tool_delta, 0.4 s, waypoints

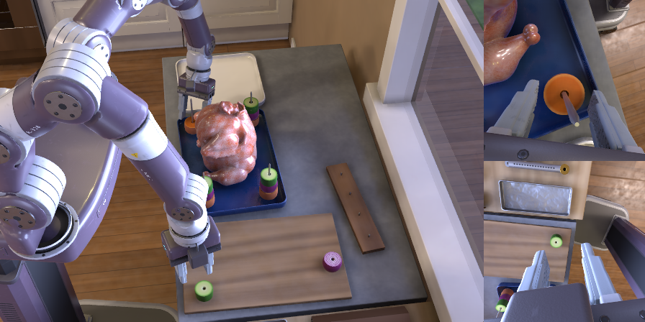R -89 1061 642, 0 100 0, -92 0 -39, 40. L -139 1335 1314, -13 93 -34, -93 0 37, 59. Base. Camera 2195, 0 76 65, 100 0 0

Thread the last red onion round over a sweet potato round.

R500500500500500500500 L537485404502501496500 B500500500
